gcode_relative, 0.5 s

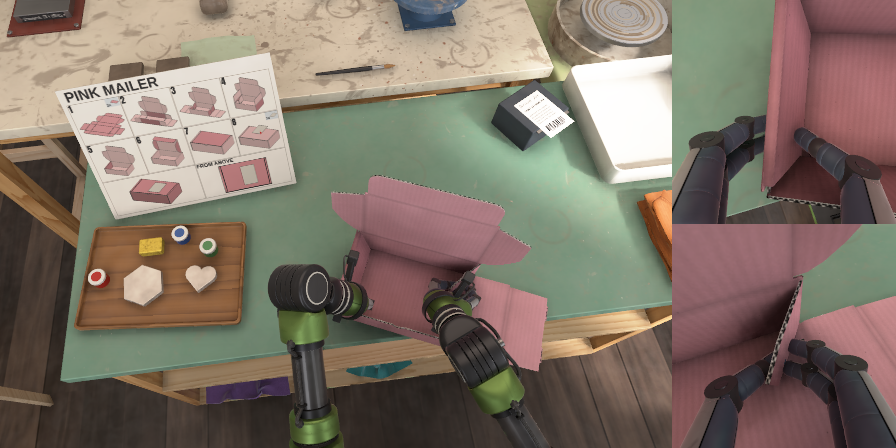R 600 -89 884, 54 -42 -73, -62 -79 -1, 0, tips 0 -7 145, 12 12 146, -12 5 144. L 609 139 906, 35 -4 -94, -42 -90 -12, 20, tips 0 19 144, 12 -18 145, -12 -18 146. Base. Camera 318 165 1828, 44 -3 -90, -12 -99 -3

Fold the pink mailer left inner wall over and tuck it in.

T1 G91 G1 X0.1 Y0.3 Z0.0
T2 G91 G1 X0.0 Y0.0 Z0.0 A0.0 B0.0 C0.0 S3.2
T2 M100 (thumb) 0.0 -0.6 0.3
T2 M100 (index) 0.0 3.4 -1.1
T2 M100 (middle) 0.0 1.9 0.0
